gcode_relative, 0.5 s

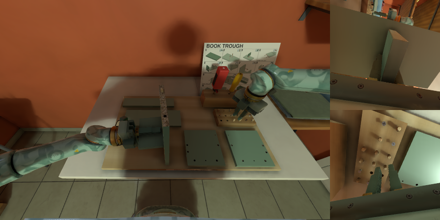R 505 -340 91, 1 0 -100, -87 -49 -1, 17. L 373 28 165, 9 -100 2, 0 2 100, 15. Base. Head 0 50. Camera 149 0 554, 64 0 -77, 0 -100 0

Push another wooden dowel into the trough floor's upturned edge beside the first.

T1 G91 G1 X0.0 Y1.3 Z0.2
T2 G91 G1 X0.0 Y0.0 Z0.0 A0.0 B0.0 C0.0 S0.0
